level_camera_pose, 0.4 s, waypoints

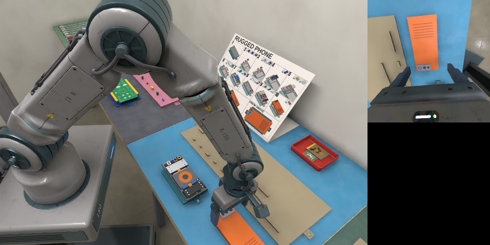R 127 645 339, -1 100 0, -84 -1 -54, 96. Base. Camera 1523, 0 68 74, 100 0 0
R532661335499600500416499446096 B500500500

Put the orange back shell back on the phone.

R539671325500600500415500447096
